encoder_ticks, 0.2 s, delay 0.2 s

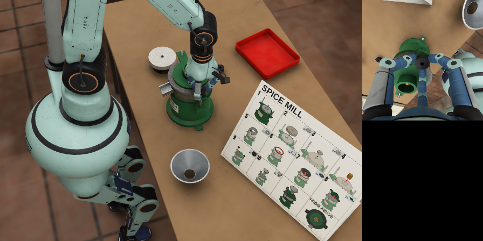R joints 17 -1 134 4 39 163, 293 -91 206, 0 0 -100, -100 4 0, 27, tips 0 -23 146, 19 11 147, -17 10 146. Torso joints 269. Base. Camera -63 -894 1275, 20 54 -82, 94 -34 0
2240,2038,3569,2089,2493,3900,27,0,-23,146,19,11,147,-17,10,146,269,0,0,2048

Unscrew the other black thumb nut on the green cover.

2241,2036,3571,2092,2494,3392,10,0,-8,140,0,0,136,0,0,136,269,0,0,2048
